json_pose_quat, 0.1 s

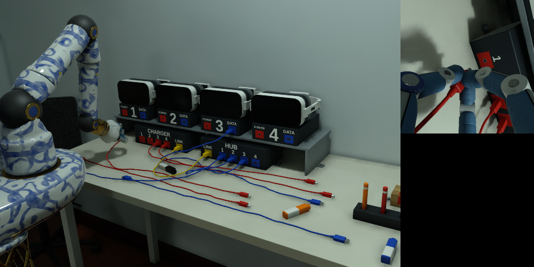R 567 172 62, 81 24 -53, 50 -75 43, 3, tips 0 -12 145, 2 0 141, -12 7 146. Base. Camera -526 -1036 612, 76 56 -33, 58 -81 -6
{"arm": {"position": [0.567, 0.172, 0.062], "rotation": [0.058, 0.804, 0.346, 0.480], "gripper": 0.003, "thumb": [0.000, -0.012, 0.145], "index": [0.002, 0.000, 0.141], "middle": [-0.012, 0.007, 0.146]}, "base": [0.000, 0.000, 0.000]}

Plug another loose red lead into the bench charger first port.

{"arm": {"position": [0.581, 0.166, 0.054], "rotation": [0.099, 0.827, 0.283, 0.476], "gripper": 0.000, "thumb": [-0.001, 0.000, 0.138], "index": [-0.002, -0.002, 0.138], "middle": [0.001, -0.008, 0.135]}}
